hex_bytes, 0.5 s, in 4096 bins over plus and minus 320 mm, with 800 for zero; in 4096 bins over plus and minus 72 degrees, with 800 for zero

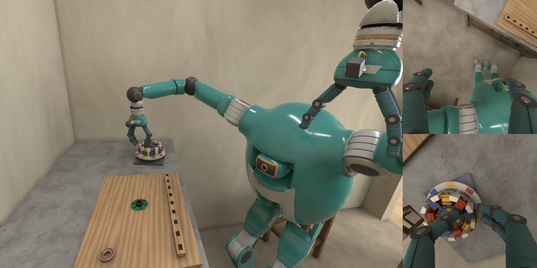R -269 396 906, 8 100 3, -96 7 26, 36, tips 0 -27 146, 12 24 146, -12 29 146. L 279 106 353, 0 100 0, -60 0 80, 126, tips 0 75 145, 12 -74 147, -12 -74 147. Base. Camera 1286, 3 34 94, 100 -8 0

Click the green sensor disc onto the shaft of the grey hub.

7FD7FC7C0800800800AB380080080080080A8008007F27FF800800800800800800000800800800800800800800800800800800800
